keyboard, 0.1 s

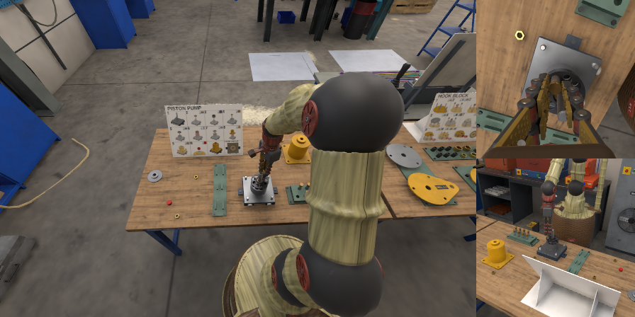R 127 727 488, 0 100 0, 42 0 -91, 17. Base. Camera 1734, 0 79 61, 100 0 0

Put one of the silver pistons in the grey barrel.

> f7 w1 x7
